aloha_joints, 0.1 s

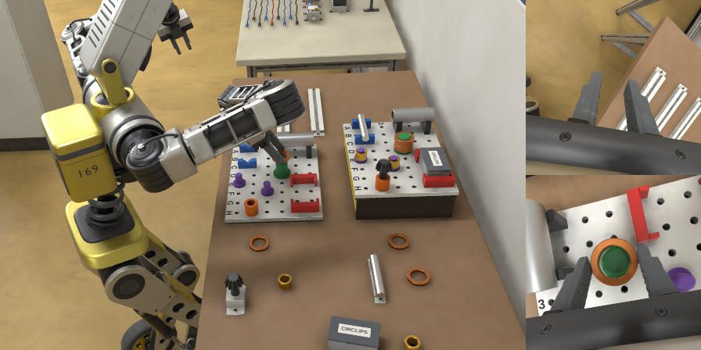R joints 107 13 -114 113 -109 86 131, 433 -67 92, 48 -28 -83, -50 -86 0, 51. L joints 93 89 -69 114 -98 101 -76, 378 456 224, 28 20 -94, 95 -16 25, 26. Torso joints 391. Base. Camera -155 -1159 976, 35 71 -61, 88 -48 -6
[1.615, 1.556, -1.207, 1.997, -1.709, 1.763, -1.324, 0.24, 1.871, 0.228, -1.998, 1.970, -1.898, 1.507, 2.294, 0.46, 0.391, 0.000, 0.000, 0.000]

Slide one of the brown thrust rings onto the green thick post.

[1.615, 1.556, -1.207, 1.997, -1.709, 1.763, -1.324, 0.24, 1.858, 0.226, -2.008, 1.965, -1.913, 1.501, 2.299, 0.37, 0.391, 0.000, 0.000, 0.000]
